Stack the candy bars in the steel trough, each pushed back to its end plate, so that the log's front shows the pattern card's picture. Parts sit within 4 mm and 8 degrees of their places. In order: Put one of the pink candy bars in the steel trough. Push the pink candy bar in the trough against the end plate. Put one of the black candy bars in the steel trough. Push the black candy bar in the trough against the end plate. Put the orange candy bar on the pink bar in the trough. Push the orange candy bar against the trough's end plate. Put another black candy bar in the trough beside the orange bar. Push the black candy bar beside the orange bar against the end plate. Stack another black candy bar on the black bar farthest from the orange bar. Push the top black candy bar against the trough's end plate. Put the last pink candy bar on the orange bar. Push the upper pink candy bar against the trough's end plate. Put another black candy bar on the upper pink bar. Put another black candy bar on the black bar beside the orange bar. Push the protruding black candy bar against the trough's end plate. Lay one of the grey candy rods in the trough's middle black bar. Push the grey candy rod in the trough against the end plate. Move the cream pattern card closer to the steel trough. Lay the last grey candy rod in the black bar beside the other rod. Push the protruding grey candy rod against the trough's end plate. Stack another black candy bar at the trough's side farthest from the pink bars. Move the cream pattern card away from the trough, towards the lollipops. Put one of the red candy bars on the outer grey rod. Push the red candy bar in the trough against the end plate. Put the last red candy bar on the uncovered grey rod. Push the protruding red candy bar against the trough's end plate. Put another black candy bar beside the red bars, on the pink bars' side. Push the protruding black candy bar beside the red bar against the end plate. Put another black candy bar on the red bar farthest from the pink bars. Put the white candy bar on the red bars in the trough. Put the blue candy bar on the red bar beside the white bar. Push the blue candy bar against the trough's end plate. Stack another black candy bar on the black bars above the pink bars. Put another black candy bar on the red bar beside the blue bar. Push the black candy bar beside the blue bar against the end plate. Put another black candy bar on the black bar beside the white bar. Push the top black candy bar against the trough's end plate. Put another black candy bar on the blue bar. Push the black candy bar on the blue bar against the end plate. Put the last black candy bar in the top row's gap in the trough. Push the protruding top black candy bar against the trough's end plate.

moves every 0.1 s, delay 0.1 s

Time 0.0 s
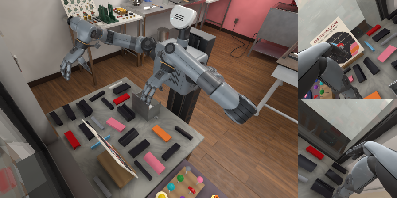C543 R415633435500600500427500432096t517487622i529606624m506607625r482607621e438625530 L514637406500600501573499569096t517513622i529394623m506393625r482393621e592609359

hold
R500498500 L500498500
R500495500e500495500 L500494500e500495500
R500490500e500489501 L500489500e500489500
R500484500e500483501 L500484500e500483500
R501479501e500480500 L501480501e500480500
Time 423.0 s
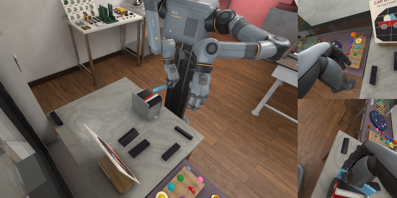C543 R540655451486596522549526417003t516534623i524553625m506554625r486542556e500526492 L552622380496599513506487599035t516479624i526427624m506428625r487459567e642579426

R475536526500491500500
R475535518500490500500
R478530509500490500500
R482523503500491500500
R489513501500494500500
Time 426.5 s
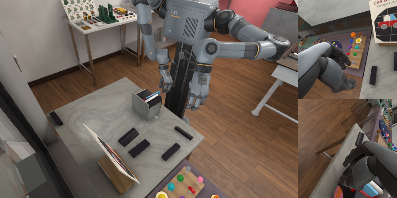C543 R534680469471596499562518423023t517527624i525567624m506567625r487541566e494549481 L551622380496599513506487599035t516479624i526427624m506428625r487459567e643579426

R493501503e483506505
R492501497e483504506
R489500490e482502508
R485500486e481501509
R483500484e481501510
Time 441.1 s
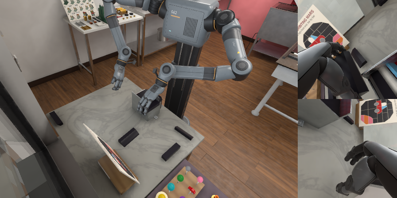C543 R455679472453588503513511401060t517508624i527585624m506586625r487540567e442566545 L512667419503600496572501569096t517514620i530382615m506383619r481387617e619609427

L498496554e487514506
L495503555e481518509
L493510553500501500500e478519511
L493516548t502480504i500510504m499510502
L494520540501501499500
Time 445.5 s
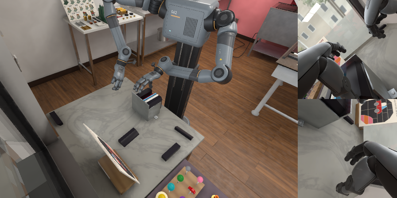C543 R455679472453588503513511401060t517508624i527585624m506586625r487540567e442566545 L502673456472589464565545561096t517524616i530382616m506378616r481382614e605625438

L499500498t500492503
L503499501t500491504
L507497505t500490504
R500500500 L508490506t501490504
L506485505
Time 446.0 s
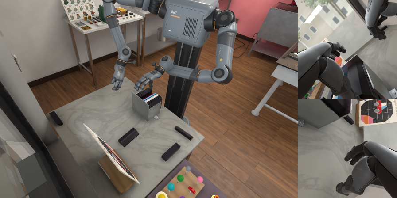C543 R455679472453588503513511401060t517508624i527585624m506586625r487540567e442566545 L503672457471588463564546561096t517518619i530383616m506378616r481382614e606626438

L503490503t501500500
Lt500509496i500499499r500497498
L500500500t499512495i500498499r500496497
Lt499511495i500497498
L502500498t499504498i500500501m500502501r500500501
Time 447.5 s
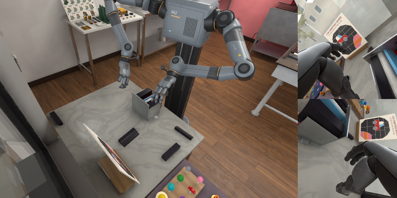C543 R468671468460592494531508405060t517508624i527585624m506586625r487540567e442566550 L529665427494593465554533578096t517526616i530382616m506380616r481381613e627612431

R547489483500483493500 L530496457503490494500e521478497
R548494483501483492500 L531495457503491494500e521477498
R545499485501484492500 L532495457503491495500e520476499
R539504487501486493500 L531495458503491495500
R531510491501488494500 L529495461503491495500
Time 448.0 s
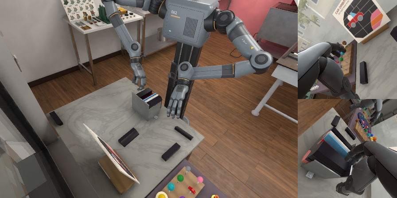C543 R494667459477596485560502420060t517508624i527585624m506586625r487540567e443566539 L547663403509595471542523588096t517526616i530382616m506380616r481380613e640599429

R521513494501491496500 L527495464503491496500
R510509497501495498500 L522497469502493496500
R503503499500498499500 L517498476502495497500
L510498486501497498500
hold
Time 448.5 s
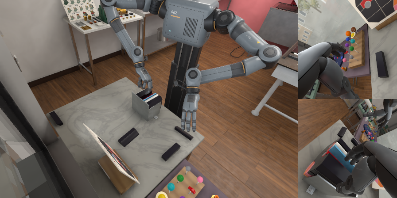C543 R502672456483597485569500427060t517508624i527585624m506586625r487540567e444570531 L560661386520595478531515594096t517526616i530382616m506380616r481380613e645592430

hold
hold
R500506499
R500512499
R500513500
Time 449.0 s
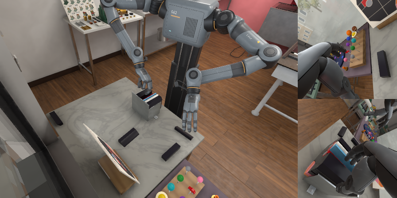C543 R502674456483597484569500427060t517508624i527585624m506586625r487540567e444571531 L560661386520595477531516594096t517526616i530382616m506380616r481380613e645592430

R500513500
R501510500
R500507500
R498504502
R497501504
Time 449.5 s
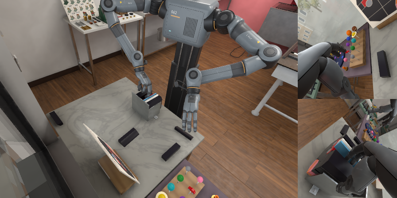C543 R502679456483597484569500427060t517508624i527585624m506586625r487540567e444577530 L560661386520595477531516594096t517526616i530382616m506380616r481380613e645592430

R497500503
R499500501
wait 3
R500500501
hold
hold
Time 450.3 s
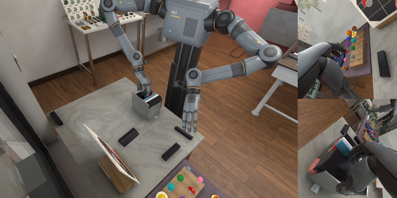C543 R501679457483597484569500427060t517508624i527585624m506586625r487540567e444577532 L560661386520595477531516594096t517526616i530382616m506380616r481380613e645592430

hold
R500500501500501499500i500501500
R499500502
hold
hold
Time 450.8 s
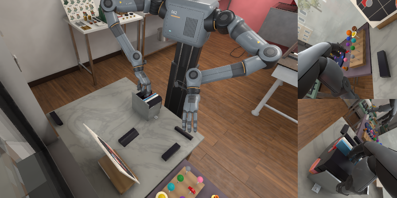C543 R501679458484598485568500427061t517508624i527586624m506586625r487540567e443578533 L560661386520595477531516594096t517526616i530382616m506380616r481380613e645592430

hold
hold
R502499498
R504499496501499501500
R504499496
R502497498
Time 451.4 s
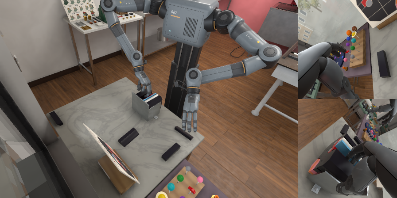C543 R501679457484598485569500427061t517508624i527586624m506586625r487540567e444577531 L560661386520595477531516594096t517526616i530382616m506380616r481380613e645592430

R501493499
R500489500
R500485501
R500484500
R500489500
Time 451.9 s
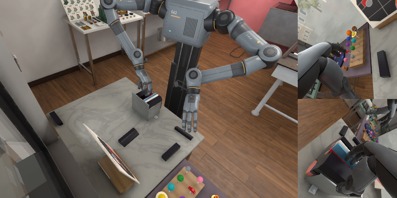C543 R502674456483598485569501427061t517508624i527586624m506586625r487540567e444573531 L560661386520595477531516594096t517526616i530382616m506380616r481380613e645592430

hold
hold
hold
R501488500t500505500i499494500m500494500
R501475500t500511500i499488500m500489500
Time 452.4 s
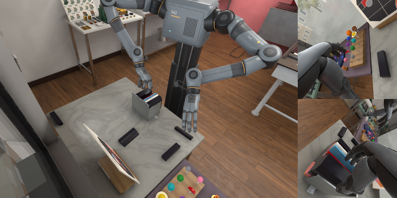C543 R502671456484598485569501427061t517508624i527586624m506585625r487540567e444570531 L560661386520595477531516594096t517526616i530382616m506380616r481380613e645592430

R501471500t500511500m500489500
R500474501t500507499i500497500m500497499r500500499
R500485501500500500500t500499500i500499500m500498500r500499500
R499495500t500502500i500498500m500498500r500499500
Rt501508499i500494499m500494499r500500499
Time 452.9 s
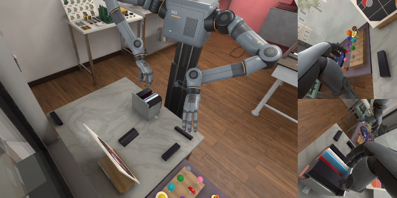C543 R502659456484597485569500427041t517518623i526576625m506576625r487540566e445559533 L560661386520595477531516594096t517526616i530382616m506380616r481380613e645592430

Rt500501500i500499500m500498500r500501500
Rt500505499i500498500m500497499 B500500501
Rt499498501i500501501m500502501r500500501 B504500508
Rm500501500 B511500521
Ri500501500 L501501498 B519501535
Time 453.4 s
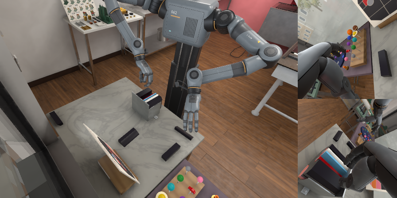C543 R503659455484597484570500429033t517522623i526572625m506572624r487540567e445558531 L563661386521595477529516594096t517526616i530382616m506380616r481380613e646592430

Rt500499500 B526501543
R501502495 L501503496 B531501550
B535501556
B537501564
R501499501 B537502567
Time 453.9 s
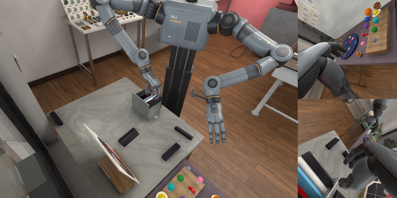C543 R515659426488598482584500445036t516521624i526573625m506573624r487540567e442559493 L588661371525595483508516598096t517526616i530382616m506380616r481380613e659592433

L502500501 B536502567
B533501561
B529501552
B524501544
L498498502 B518500532
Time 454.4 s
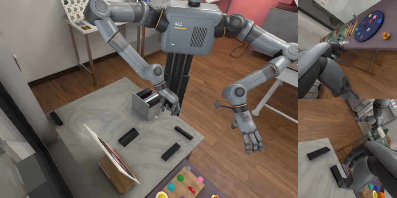C543 R537660398492598479594501467036t516520624i526573625m506573624r487540567e449558444 L621662363528595489485515598096t517526616i530382616m506380616r481380613e675591440

B509500516
R498499503 L498498502
hold
hold
hold
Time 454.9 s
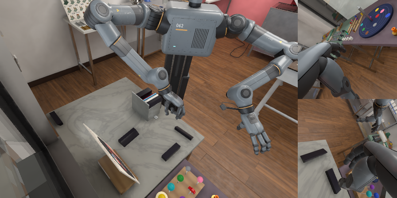C543 R540659395493597479596500471036t516520624i526573625m506573624r487540567e453558433 L625661362529595490481516597096t517526616i530382616m506380616r481380613e678592442

hold
L500501498
hold
R499499501
hold
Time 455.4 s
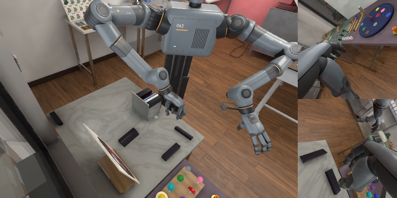C543 R541659394493598479596501471036t516520624i526573625m506573624r487540567e453559432 L626661362529595491480516597096t517526616i530382616m506380616r481380613e678592442

hold
R493501501501504500500
R486502501501509500500
R478503501502512500500
R472504500503514500500
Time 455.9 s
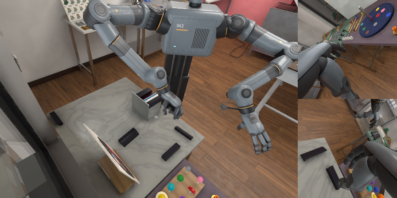C543 R537660395491598481593501463036t516520624i526573625m506573624r487540567e451559435 L626661362529595490480516597096t517526616i530382616m506380616r481380613e678592442

R466505498503516500500
R462505495504518500500
R458505493505518499500
R456506491505518498500
R453507491506518498500e489501525
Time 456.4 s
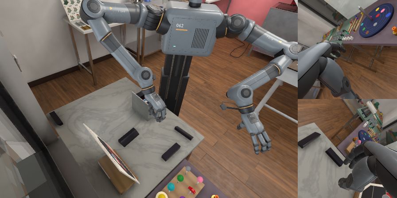C543 R516663393488599492576504435036t516520624i526573625m506573624r487540567e443560447 L626661362529595490480516597096t517526616i530382616m506380616r481380613e678592442

R451507491506518499500e490502524
R449508491506518499500e491502523
R449508492506517498500
R448508492506517498500
R447509493505517499500
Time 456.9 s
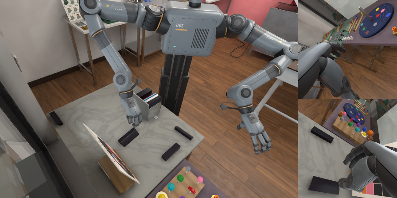C543 R488667389492599508550511414036t516520624i526573625m506573624r487540567e438560460 L626661362529595490480516597096t517526616i530382616m506380616r481380613e678592442

R447509495505516500500e497502511
R447510497505516500500
R448509499505516500500
R447510500504516500500
R446510501503516500500
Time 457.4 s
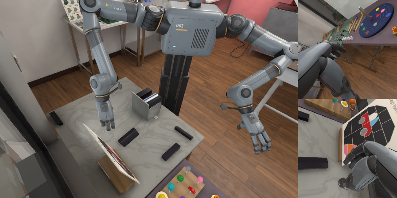C543 R459672387497598519522519404036t516520624i526573625m506573624r487540567e437560464 L626661362529595490480516597096t517526616i530382616m506380616r481380613e678592442

R446511504503516500500
R448511506503516501500
R447511508503516502500
R448511510502515502500
R448512512501515502500e498509501
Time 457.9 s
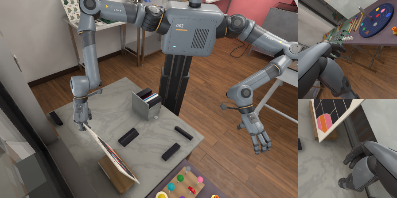C543 R429679391503597524492525403036t516520624i526573625m506573624r487540567e436561464 L626661362529595490480516597096t517526616i530382616m506380616r481380613e678592442

R448513514500516502500
R448513516499516502500
R450512516499516502500
R451513519499517502500
R451514521498518502500
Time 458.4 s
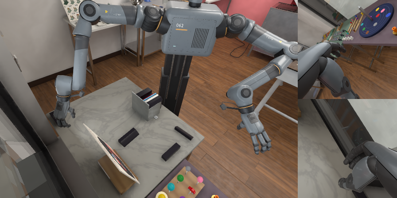C543 R402686399508597522462524410036t516520624i526573625m506573624r487540567e436567463 L626661362529595490480516597096t517526616i530382616m506380616r481380613e678592442

R454515521498518501500
R459514519498517501500
R467513517499516501500
R476510512499514500500
R485507507499511499500
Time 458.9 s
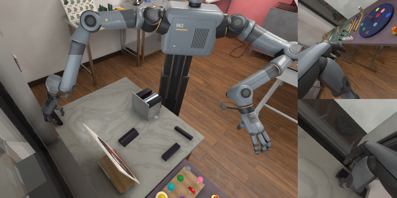C543 R380693409513598516435521427036t516520624i526573625m506573624r487540567e436576461 L626661362529595490480516597096t517526616i530382616m506380616r481380613e678592442

R493504503500506500500e502505495
Re502500493
hold
R499500500
hold
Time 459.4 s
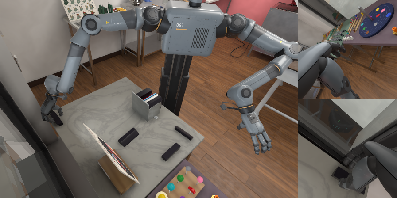C543 R378695411515598515430521432036t516520624i526573625m506573624r487540567e436579459 L626661362529595490480516597096t517526616i530382616m506380616r481380613e678591442

hold
R501508501500499500500
R501517501
R501521501500499499500
R500520501t500503500i500498500m500498500
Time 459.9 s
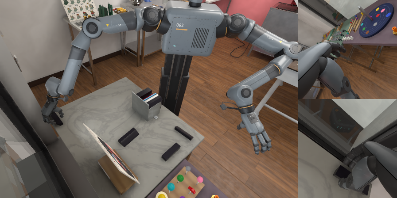C543 R378700411515598515431521431036t516520624i526573625m506573624r487540567e437583459 L626661362529595490480516597096t517526616i530382616m506380616r481380613e678592442

R500516502t500506500i500495500m500495500
R500511501
R500506500t500505500i500495500m500495500
Rt500505500i500495500m500495500
Rt500499500
